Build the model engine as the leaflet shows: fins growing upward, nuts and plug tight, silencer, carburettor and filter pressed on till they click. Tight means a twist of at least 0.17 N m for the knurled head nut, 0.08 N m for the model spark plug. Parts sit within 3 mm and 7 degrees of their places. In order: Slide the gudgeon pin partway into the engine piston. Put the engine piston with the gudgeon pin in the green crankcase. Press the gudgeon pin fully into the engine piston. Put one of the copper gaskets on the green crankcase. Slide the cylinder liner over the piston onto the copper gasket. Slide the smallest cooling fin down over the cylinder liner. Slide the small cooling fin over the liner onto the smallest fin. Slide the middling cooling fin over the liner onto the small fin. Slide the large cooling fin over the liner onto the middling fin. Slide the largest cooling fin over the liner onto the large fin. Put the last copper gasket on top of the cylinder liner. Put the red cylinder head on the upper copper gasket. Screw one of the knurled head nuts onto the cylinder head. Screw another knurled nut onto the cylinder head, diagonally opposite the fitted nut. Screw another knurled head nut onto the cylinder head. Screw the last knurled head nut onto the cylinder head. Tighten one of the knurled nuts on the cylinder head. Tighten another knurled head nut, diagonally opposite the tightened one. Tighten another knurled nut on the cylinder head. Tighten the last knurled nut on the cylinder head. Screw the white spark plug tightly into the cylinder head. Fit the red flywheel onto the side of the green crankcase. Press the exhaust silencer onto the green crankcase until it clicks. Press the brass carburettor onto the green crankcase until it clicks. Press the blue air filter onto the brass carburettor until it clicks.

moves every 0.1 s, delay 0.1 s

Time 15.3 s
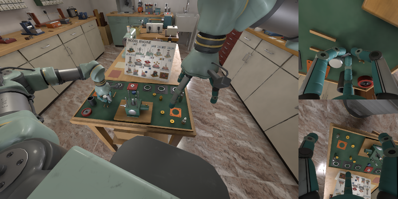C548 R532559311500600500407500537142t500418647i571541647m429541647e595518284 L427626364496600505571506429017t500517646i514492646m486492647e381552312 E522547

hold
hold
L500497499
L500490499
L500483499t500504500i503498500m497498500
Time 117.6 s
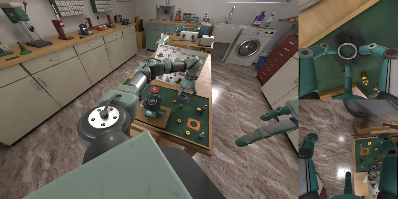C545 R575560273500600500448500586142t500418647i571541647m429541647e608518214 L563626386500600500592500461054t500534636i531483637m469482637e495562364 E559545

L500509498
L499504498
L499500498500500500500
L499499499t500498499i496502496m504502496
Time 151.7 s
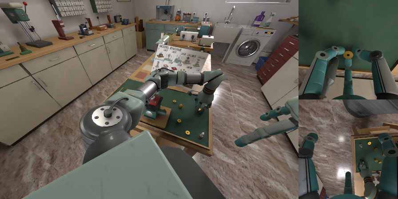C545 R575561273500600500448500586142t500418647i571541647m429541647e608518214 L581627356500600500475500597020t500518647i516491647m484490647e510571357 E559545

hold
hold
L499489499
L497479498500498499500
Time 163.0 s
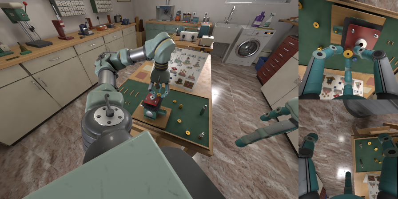C545 R575561273500600500448500586142t500418647i571541647m429541647e609519214 L511589351500600500405500469028t500522646i519489647m481488646e447555363 E559545

L499503499t500495500m504503500
Li496503500
Lt500496500i496503500m499500500
Lt500498500i500500499m499500500
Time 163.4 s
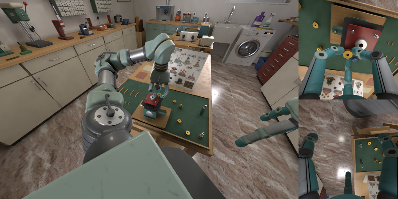C545 R575561273500600500448500586142t500418647i571541647m429541647e609519214 L511590352500600500405500469021t500518646i517491647m483490647e446555363 E559545

Lt500497498i494503497m506503497
Lt500493496i489506494m511506495
hold
L499499499500504500500
L499498499500523500500
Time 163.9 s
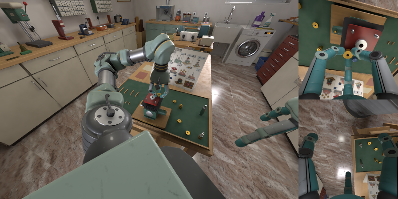C545 R575561273500600500448500586142t500418647i571541647m429541647e609519214 L511591351500600500405500470018t500516646i515491646m484491646e446555363 E559545

L499498499500544500500
L500498499500561500500
L500499499500567500500i490507495m510505496
L500499499501569500500t500492497i489508494m512506495
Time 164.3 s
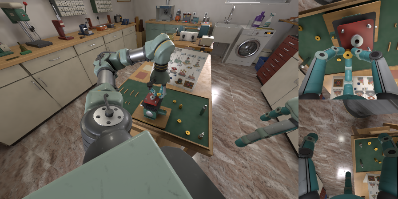C545 R575561273500600500448500586142t500418647i571541647m429541647e609519214 L511591351500600500404500527018t500516646i515491646m484491646e446554363 E559545

L500499499501570500500t500491496i488508493m513506494
L500498499500570500500i487508493m514507493
L500499499500570500500
L500499499500570500500m514506493
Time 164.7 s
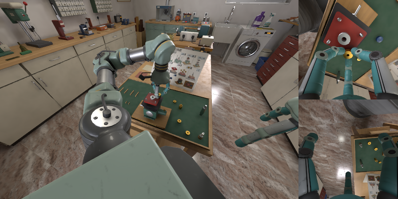C545 R575561273500600500448500586142t500418647i571541647m429541647e609519214 L511591352500600500444500583018t500516646i515491646m484492646e446553363 E559545

L500499498500570500500
L500499498500570500500
L500498498500569500500
L500498498500569500500
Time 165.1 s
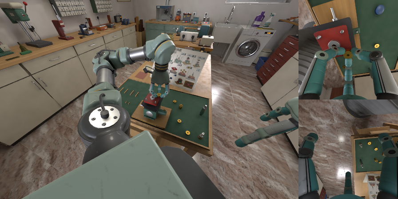C545 R575561273500600500448500586142t500418647i571541647m429541647e609519214 L511591352500600500521500598018t500516646i515491646m484492646e445552363 E559545

L500498498500570500500
L499499498500570499500i488509493
L499499498500570499500
L499499498500570499500
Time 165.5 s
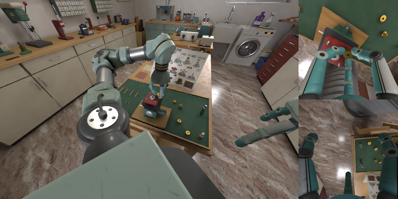C545 R575561273500600500448500586142t500418647i571541647m429541647e609519214 L511591352500600500590500544018t500516646i515492646m485492646e445551363 E559545

L499499498501570500500
L499499498501570500500
L499499498501569500500
L499498498500569500500
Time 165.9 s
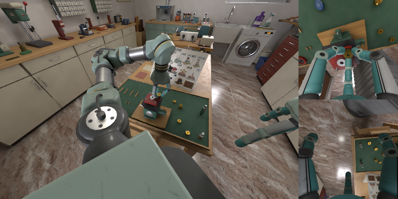C545 R575561273500600500448500586142t500418647i571541647m429541647e609519214 L511591352500600500597500475018t500517646i516493646m485492646e445551363 E559545

L499499498500570500500
L499499498500570500500t500490495i487507494m512506494
L499499498500570500500
L499499498500570500500
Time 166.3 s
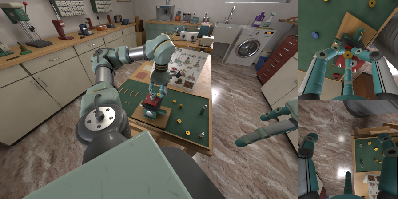C545 R575561273500600500448500586142t500418647i571541647m429541647e609519214 L511591351500600500540500408018t500516646i516492646m485491646e444550363 E559545

L499499499500570500500
L499499499500570500500
L499498499500566500500t500493497i490506495m509505496
L499499499500547500500t500498499i496502499m503502499
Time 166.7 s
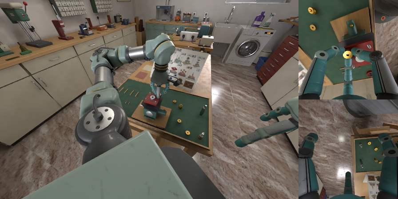C545 R575561273500600500448500586142t500418647i571541647m429541647e609519214 L511591351500600500462500408018t500516646i516492646m485491646e444549363 E559545

L499499499500525500500t500501500i501500500m499500500
Lt500502500i502499500m498499500
Lt500503500i503499500m498498500
hold
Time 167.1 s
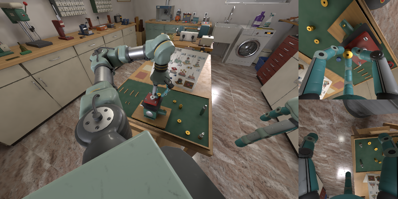C545 R575561273500600500448500586142t500418647i571541647m429541647e609519214 L511591351500600499442500418024t500519646i519490647m483490646e444549362 E559545

hold
L500498498t500501500i501499500
Lt500502501m499500500
L500495498
L500492498501497500500m499499500e502495500
L500492499501478500500t500501500
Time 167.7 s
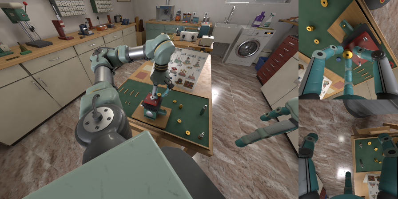C545 R575561273500600500448500586142t500418647i571541647m429541647e609519214 L511590351500600500443500418028t500522647i520489647m481489646e444549362 E559545

L500494499500456500500
L500498499500439500500
L500499499500432500500
L500499498500430500500
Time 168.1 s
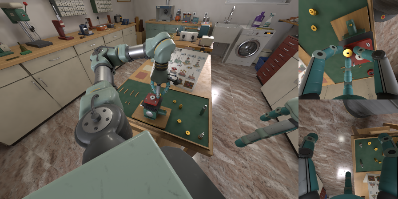C545 R575561273500600500448500586142t500418647i571541647m429541647e609519214 L511589351500600500487500401028t500522647i520489647m481489646e444548363 E559545

L500498498500430500500
L500498498500430500500
L500498499500430500500
L500499499500430500500
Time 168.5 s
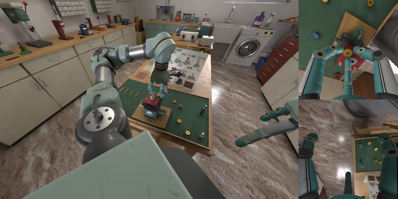C545 R575561273500600500448500586142t500418647i571541647m429541647e609519214 L511589351500600500563500422028t500522647i520489647m481488647e445549363 E559545

L500499499500430500500
L500499499500430500500
L499498499500429500500
L499498499500429500500
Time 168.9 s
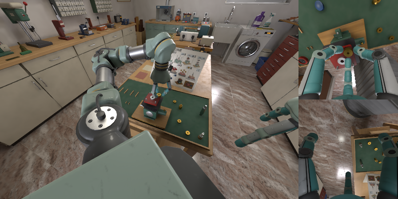C545 R575561273500600500448500586142t500418647i571541647m429541647e609519214 L511589351500600500600500492028t500522647i520489647m481488647e445550363 E559545

L499498499500430500500
Re499501501 L499499499500430500500e502500500
L500499499500430500500
L500498499500430500500
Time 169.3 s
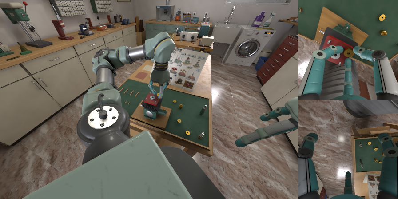C545 R575561273500600500448500586142t500418647i571541647m429541647e609519214 L511589352500600500567500574028t500522647i520489647m481488647e445551363 E559545

L499498499500430500500
L499499499500430501500
L499499499500430501500
L499499498500430500500
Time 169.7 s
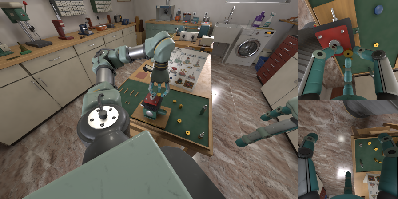C545 R575560273500600500448500586142t500418647i571541647m429541647e609518214 L511589352500600500492500600028t500522647i520489647m481488647e446552363 E559545

L499498498500430500500
L499498498500430500500
L499498498500430500500
L500499498500430500500
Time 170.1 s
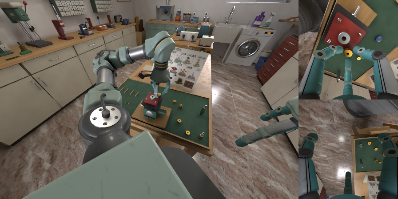C545 R575560273500600500448500586142t500418647i571541647m429541647e609518214 L511589352500600500429500570028t500522647i520489647m481488647e446553363 E559545

L500499498500430500500
L500499498500429500500
L500499498500433500500
L500499498500452500500e502501501
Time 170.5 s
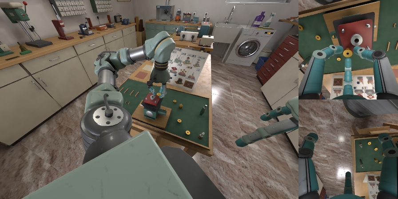C545 R575560273500600500448500586142t500418647i571541647m429541647e609518214 L511589352500600500400500497028t500522647i520489647m481488647e446554363 E559545

hold
hold
L499498499
L499498499500500500500
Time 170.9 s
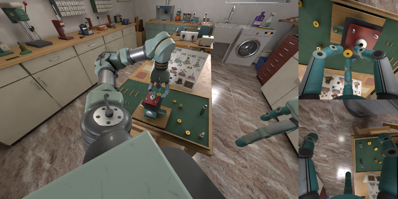C545 R575561273500600500448500586142t500418647i571541647m429541647e609519214 L511589352500600500406500466028t500522647i520489647m481488647e447555363 E559545

hold
L499500498
L499503498
L499504498t500495500i495502500m504503500
L500503499
Lt500496500i495502499m504503500
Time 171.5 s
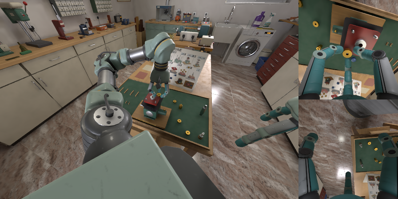C545 R575561273500600500448500586142t500418647i571541647m429541647e609519214 L511589351500600500406500465026t500521646i519490647m482489647e446555363 E559545

Lt500496500i499500499m500500499
L500501499t500495500m500500499
Lt500499500i497502499m503502499
Lt500496497i491505496m509505496
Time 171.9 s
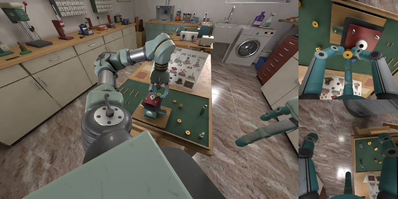C545 R575561274500600500448500586142t500418647i571541647m429541647e609519214 L511590351500600500406500466021t500516647i517490647m483490646e446555363 E559545

Lt500492495i486508493m514508494
L500499499500512500500t500491495i485509492m515508493
L499499499500533500500
L499499499500554500500t500494498i490506496m510504496
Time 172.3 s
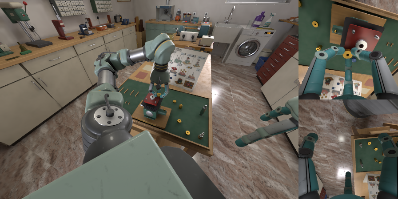C545 R575561273500600500448500586142t500418647i571541647m429541647e609519214 L511591351500600500405500468018t500516646i516491646m484492646e446555363 E559545

L499499499500565500500
L500499499500569500500t500494497i489506495m511505495
L500499499500570500500t500492497i488507494m513506494
L500499499500570500500t500491496i487508493m514506493
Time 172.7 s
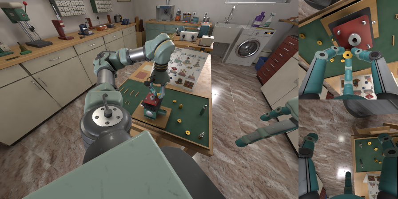C545 R575561273500600500448500586142t500418647i571541647m429541647e609519214 L511591352500600500406500533018t500516646i516491647m484492647e446554363 E559545

L500499498500570500500i486508492m515507492
L500499498500570499500
L500499498500570499500i487508493m515506492
L499499498501570500500
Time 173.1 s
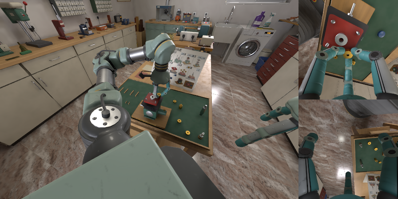C545 R575561273500600500448500586142t500418647i571541647m429541647e609519214 L511591352500600500468500595018t500516646i515492646m484492646e445552363 E559545

L500499498501571500500
L499499498501571500500
L499499498500570500500
L499499498500570500500
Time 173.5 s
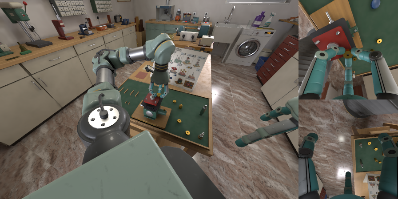C545 R575561273500600500448500586142t500418647i571541647m429541647e609519214 L511591352500600500538500592018t500516646i516492646m484492646e445552363 E559545

L499499498500570500500
L499499498500570500500
L499499498500570500500
L499499498500570500500
